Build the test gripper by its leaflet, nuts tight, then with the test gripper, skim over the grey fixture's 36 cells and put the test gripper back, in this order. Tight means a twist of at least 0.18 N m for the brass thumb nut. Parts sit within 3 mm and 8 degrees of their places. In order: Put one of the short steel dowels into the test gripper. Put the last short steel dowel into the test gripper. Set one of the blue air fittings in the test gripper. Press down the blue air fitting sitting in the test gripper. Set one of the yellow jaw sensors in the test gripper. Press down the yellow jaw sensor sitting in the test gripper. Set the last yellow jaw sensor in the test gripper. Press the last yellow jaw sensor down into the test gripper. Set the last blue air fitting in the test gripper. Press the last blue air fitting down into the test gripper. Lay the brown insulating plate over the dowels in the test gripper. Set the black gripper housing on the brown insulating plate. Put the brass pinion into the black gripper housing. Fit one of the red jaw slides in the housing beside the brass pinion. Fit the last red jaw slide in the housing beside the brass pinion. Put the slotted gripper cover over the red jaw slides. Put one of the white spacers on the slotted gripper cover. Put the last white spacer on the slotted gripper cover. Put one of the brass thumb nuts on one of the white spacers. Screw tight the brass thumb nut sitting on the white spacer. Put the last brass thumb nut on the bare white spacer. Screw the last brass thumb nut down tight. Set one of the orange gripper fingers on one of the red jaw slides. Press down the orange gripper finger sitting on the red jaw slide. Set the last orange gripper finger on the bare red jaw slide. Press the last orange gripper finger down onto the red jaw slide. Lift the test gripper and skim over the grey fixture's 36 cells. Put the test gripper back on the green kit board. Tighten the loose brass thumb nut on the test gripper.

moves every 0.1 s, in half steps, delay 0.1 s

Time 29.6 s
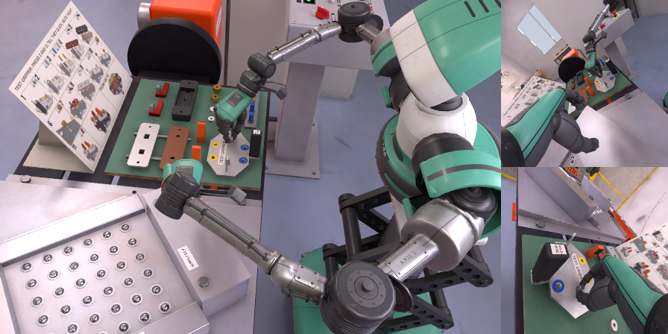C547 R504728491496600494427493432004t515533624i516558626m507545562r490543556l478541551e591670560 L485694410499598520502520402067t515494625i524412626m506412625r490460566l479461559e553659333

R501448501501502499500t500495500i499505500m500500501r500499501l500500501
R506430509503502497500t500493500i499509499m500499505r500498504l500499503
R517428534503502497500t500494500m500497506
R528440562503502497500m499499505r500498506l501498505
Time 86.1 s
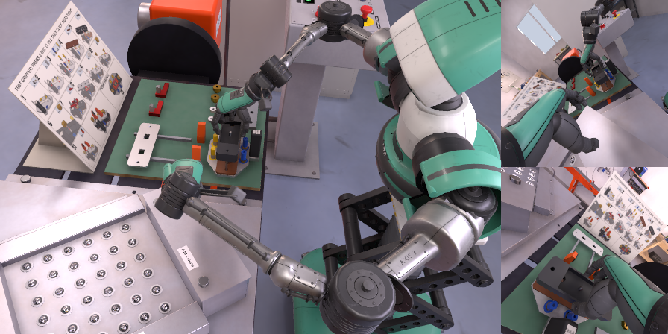C547 R504713481501600498400501508034t515512625i515577625m506545563r490543556l478541551e574667553 L485694410499598520502520402067t515494625i524412626m506412625r490460566l479461559e553659333

R500508500
R500518500
R501526501501500499500
R501530501503500500500
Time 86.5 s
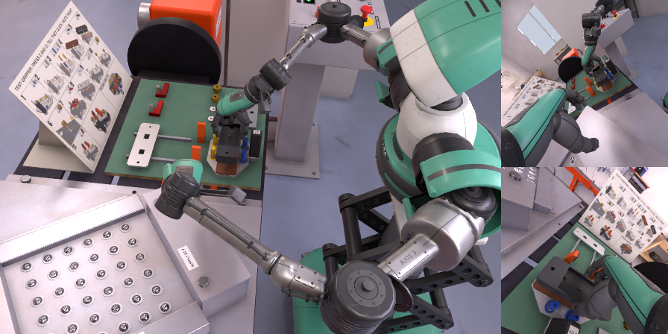C547 R504717481502600498400502508034t515512625i515577625m506545563r490543556l478541551e574668553 L485694410499598520502520402067t515494625i524412626m506412625r490460566l479461559e553659333

R501534499
R501532499503500500500
R501522499
R500514500
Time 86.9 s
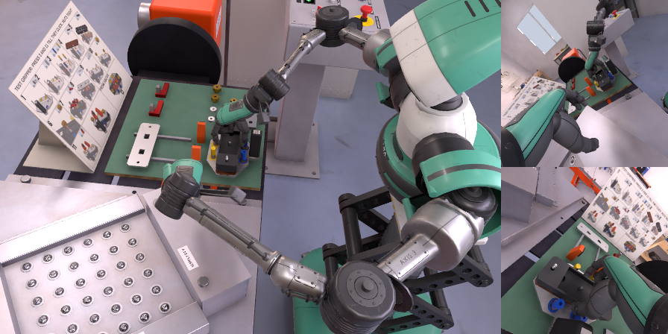C547 R504723481502600500400502507034t516512625i515577625m506545563r490543556l478541551e573670552 L485694410499598520502520402067t515494625i524412626m506412625r490460566l479461559e553659333

hold
hold
hold
hold
hold
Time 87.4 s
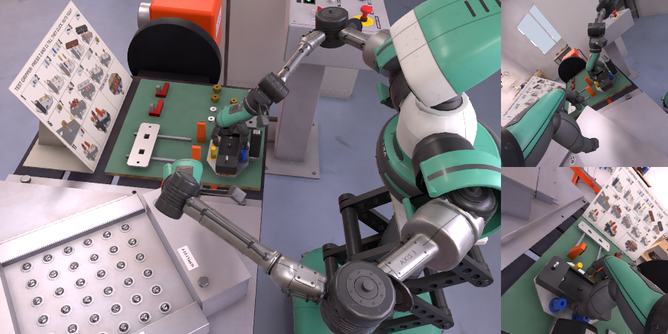C547 R504724481502600500400502507035t516511624i516578626m506545563r490543556l478541551e574671552 L485694410499598520502520402067t515494625i524412626m506412625r490460566l479461559e553659333

Rt501509499i501491499
Rt500501500i500499500
Rt500499500i500501500
R501496501t500499500i500501500
R503486500t500498500i500502500
R501472501500498500500t500504500i500497500m500499511r500498510l501498508
R500450506500490500500t500511499i500490499m500499509r500498508l501498507
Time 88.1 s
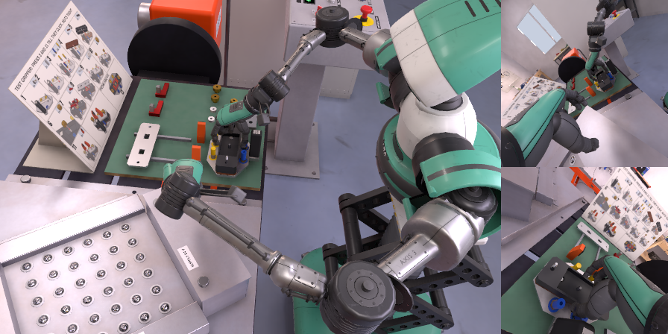C547 R504722481501600500400501507037t516510625i515580626m506544565r490542558l479541553e574670552 L485694410499598520502520402067t515494625i524412626m506412625r490460566l479461559e553659333

R501434516500480500500t500517498i501484497m500500504r500499504l500499503
R504442550500468500500t501519497i502483496m500500497r500500497l500500498
R504460583500460500500t499499501i499500501m500500503r500500503l500500502
R505480602499456499500t499498501
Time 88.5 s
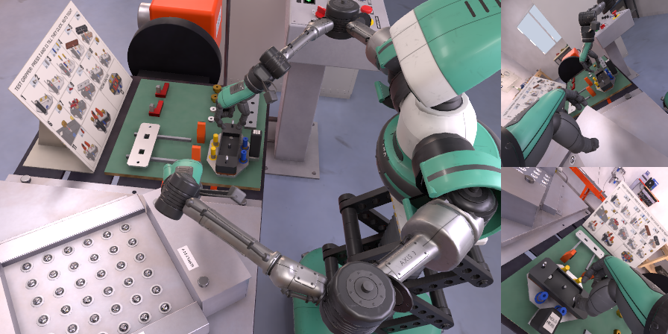C547 R504710491501600501401501485011t516527623i517563623m506543570r490540562l479539556e585664559 L485694410499598521502521402067t515494625i524412626m506412625r490460566l479461559e553659333

R507494609499452499500t499500500i499501501m500500504r500500503l500500503
R505500610499450499500t500501500i500501500m500500502r500500501
R502498610499450501500i500501500
R504500609499450501500
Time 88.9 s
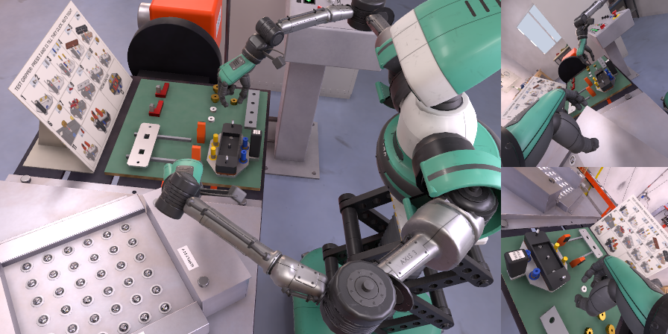C547 R505709514501600500413501451017t515524624i515569625m506543574r490540566l478539559e601661563 L485694410499598520502520402067t515494625i524412626m506412625r490460566l479461559e553659333

R505504608500452500500
R504522598500454500500
R504542583500458500500
R503558551500468500500
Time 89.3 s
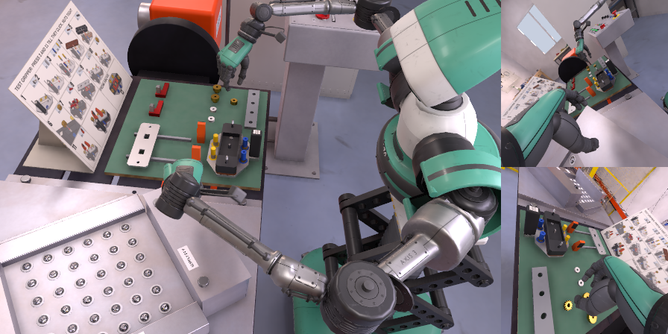C547 R505714535501600499433500426018t515524624i515570625m506543574r490540566l478539559e602661563 L485694410499598520502520402067t515494625i524412626m506412625r490460566l479461559e553659333

R501562518500478500500
R500550503501488499500
R500532500
R503514500
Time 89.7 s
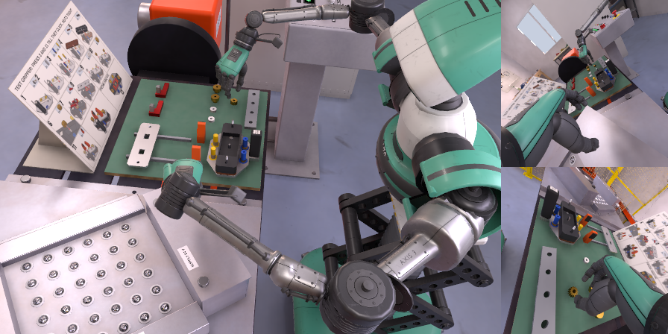C547 R505724538502600500441501419018t515524624i515570625m506543574r490540566l478539559e598664563 L485694410499598520502520402067t515494625i524412626m506412625r490460566l479461559e553659333

hold
hold
R500500500
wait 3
R500506500
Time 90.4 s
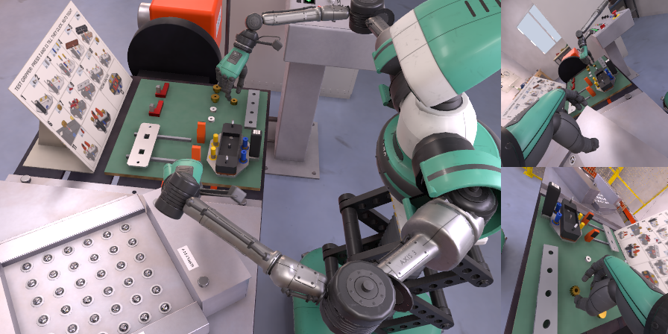C547 R506725538501600500441501419018t515524624i515570625m506543574r490540566l478539559e599664563 L485694410499598520502520402067t515494625i524412626m506412625r490460566l479461559e553659333

R500514500
R500522500
R500524500t500502500i500499500
R499520499t500504500i500496500
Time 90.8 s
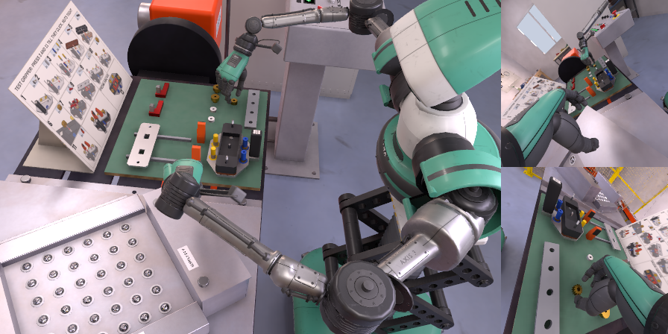C547 R506729538502600500441501419017t515524624i515570625m506543574r490540566l478539559e598665562 L485694410499598520502520402067t515494625i524412626m506412625r490460566l479461559e553659333

R499514499499500501500
R500508500t500503500i500496500
Rt500503500i500496500
Rt500503500i500496500
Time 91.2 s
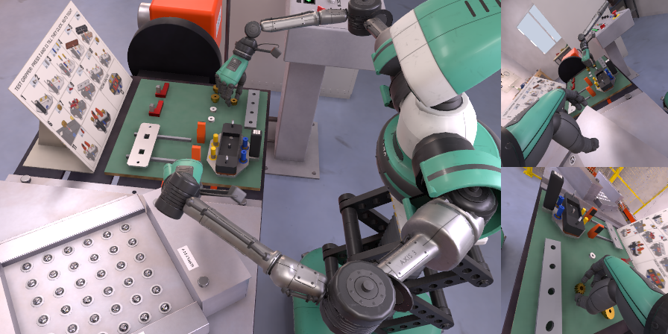C547 R505731538501600499441500419011t515528624i516565625m506543574r490540566l478539559e598665562 L485694410499598520502520402067t515494625i524412626m506412625r490460566l479461559e553659333

Rt500503500i500496500
Rt500503500i500496500
Rt500501500i500495500
Ri500498500
Rt500506499i501494498m500500499r500500499l501500499
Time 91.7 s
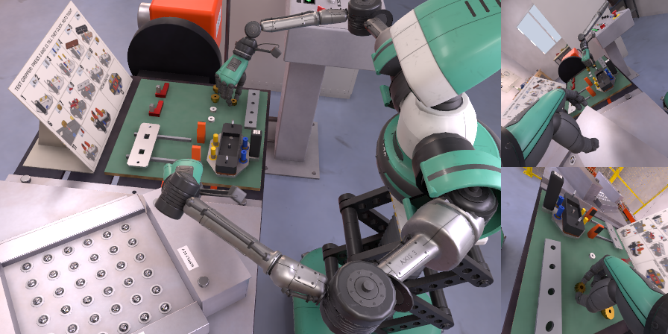C547 R505731538501600499441500419008t515530624i515562626m506543574r490540566l478539559e598665562 L485694410499598520502520402067t515494625i524412626m506412625r490460566l479461559e553659333

Rt501512497i502489496m500500497r500500497l501500497
Rt501515495i502487495
R500498500m500500497r500500497
R501488499t501514496i502486496m500500497r500500497l501500498
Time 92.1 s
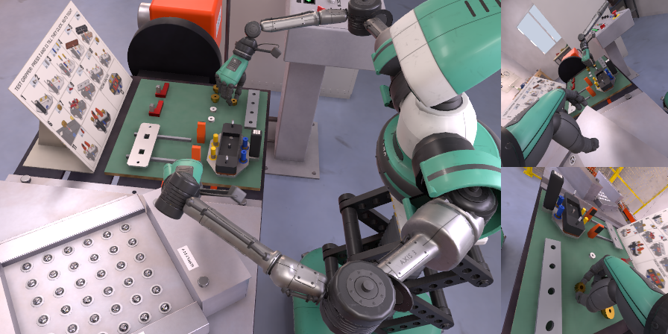C547 R505731538501600499441500419006t515532624i515561625m506543572r490540563l479539557e598665562 L485694410499598520502520402067t515494625i524412626m506412625r490460566l479461559e553659333

R501472499m500500497l501501498
R501448499t501509498i502490497m500500497r500500497l500500498
R500428494t500506499i501494498m500500497l500500498
R499420470m500500497r500501498l500500498
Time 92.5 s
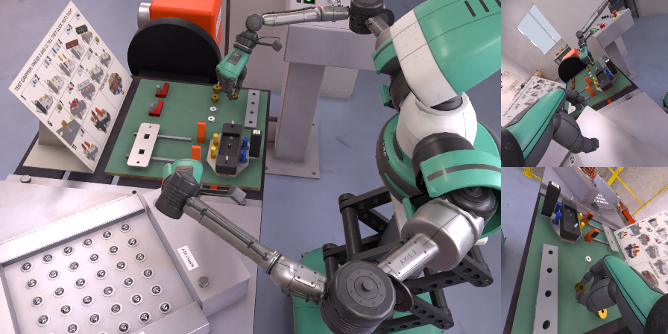C547 R505721537501600499441500419007t515531624i516561625m506544568r490540560l479540554e599663563 L485694410499598520502520402067t515494625i524412626m506412625r490460566l479461559e553659333

R497428443m500500497l500501499
R496454417t501507498m500501498l500501499
R496482400
R496496394500502500500
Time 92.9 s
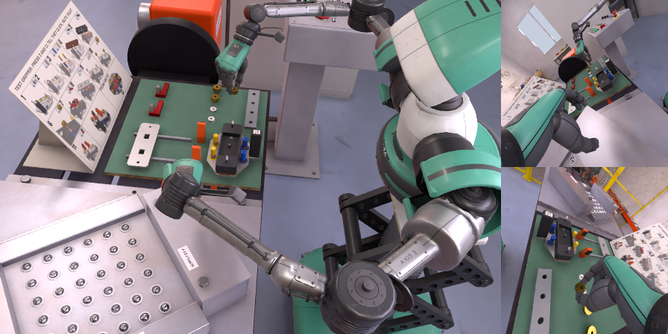C547 R505711521501600500441500419007t515531624i516561625m507544565r490541558l479541553e597663562 L485694410499598520502520402067t515494625i524412626m506412625r490460566l479461559e553659333

R496500394
R496500394
R496498394e456506487
R496500394
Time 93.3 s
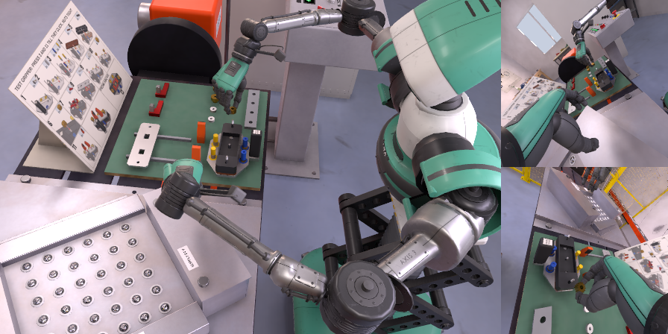C547 R504711498501600500441501420007t515531624i516561625m507545565r490541558l479541553e589665560 L485694410499598520502520402067t515494625i524412626m506412625r490460566l479461559e553659333

R498504398t501507498i501493498r500501499
R499520419
R497530446
R500532475t500508498i501492498l500501500
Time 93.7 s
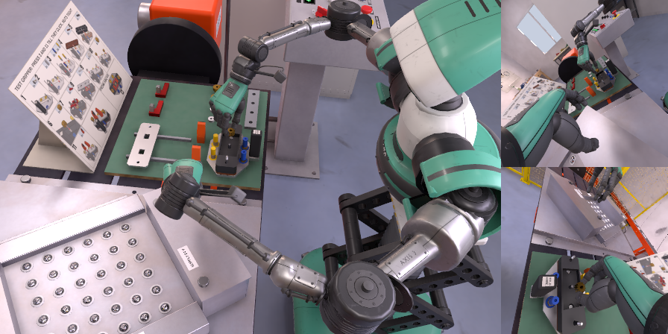C547 R504715481502600500441501420007t516531624i516561625m507545565r490542558l479541552e580668556 L485694410499598520502520402067t515494625i524412626m506412625r490460566l479461559e553659333

R501526493m500500499l500501499
R501514499r499501499
R500504500
hold
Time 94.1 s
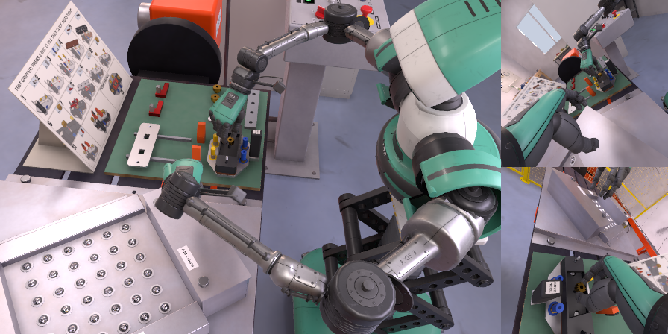C547 R504719480501600500441500420007t515531624i515561626m507545564r490543557l478542552e579669555 L485694410499598520502520402067t515494625i524412626m506412625r490460566l479461559e553659333

hold
hold
R499504504497500500500
R499508507496498501500
R500510506496498501500
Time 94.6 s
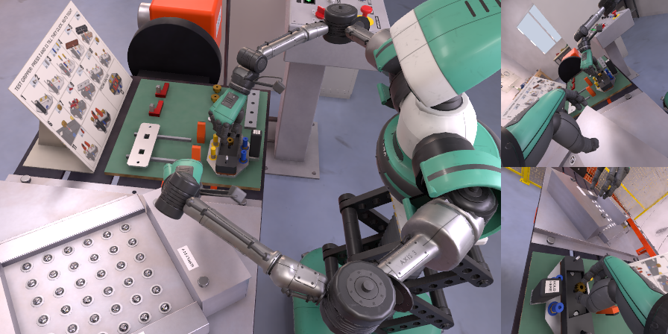C547 R503720480501600498441499419007t515531624i515561626m507545564r490543557l478542552e580670556 L485694410499598520502520402067t515494625i524412626m506412625r490460566l479461559e553659333

R501510501
R500510500
R500512500
R500514500
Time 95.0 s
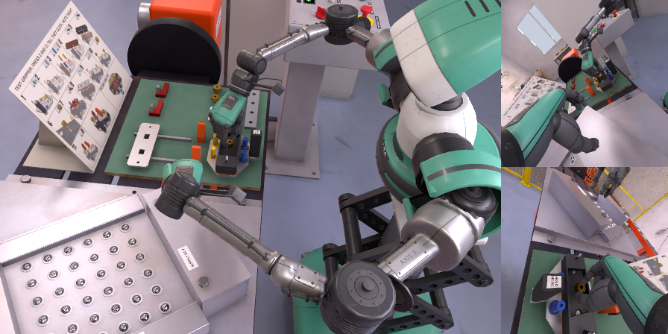C547 R503722481501600497441498419007t515531624i515561626m507545564r490543557l478542552e580670556 L485694410499598520502520402067t515494625i524412626m506412625r490460566l479461559e553659333

R500512500t501506499i501494498
R500506500
Rm500500501r500500501l501500501
Rt500507498
